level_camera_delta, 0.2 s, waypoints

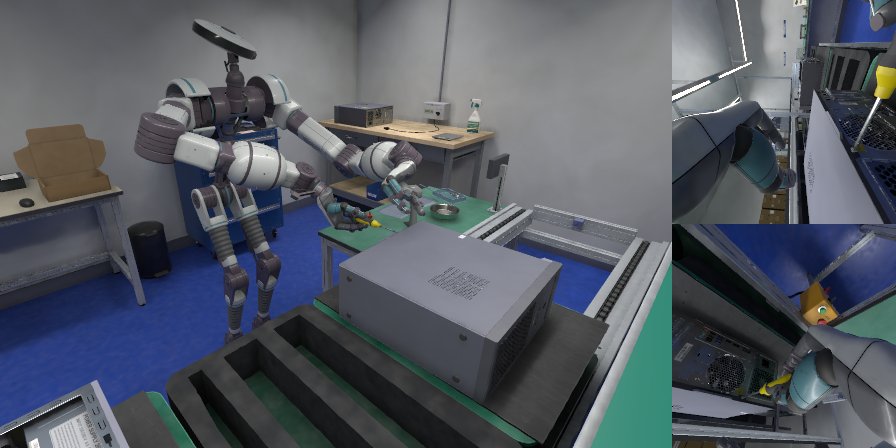R 82 488 1108, 86 -3 -51, 16 96 22, 7, tips 22 38 153, 25 75 155, 9 56 78. L 209 387 951, 39 47 -79, 75 33 57, 24, tips 21 -27 153, 22 -89 155, 9 -54 93. Base. Camera 1496, 0 41 91, 100 1 0

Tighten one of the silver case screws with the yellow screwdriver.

R501501498507499492493t505522493i503479492m500500500 L499501499500500500499t500500500i500500500m500500500 B500500500
